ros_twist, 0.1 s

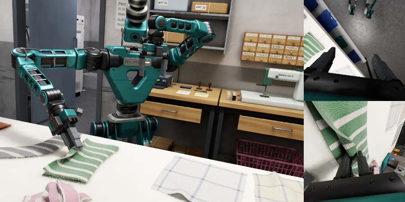R 482 -395 37, 68 28 -68, 49 52 70, 20. L 344 -44 271, 0 0 -100, 0 100 0, 94. Camera 1317 -585 415, -85 48 -23, 47 88 9

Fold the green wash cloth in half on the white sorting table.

right_twist: {linear: {x: -0.005, y: -0.008, z: 0.000}, angular: {x: 0.00, y: 0.00, z: 0.00}}
right_gripper: {position: 0.020}
left_twist: {linear: {x: 0.000, y: 0.000, z: 0.000}, angular: {x: 0.00, y: 0.00, z: 0.00}}
left_gripper: {position: 0.094}
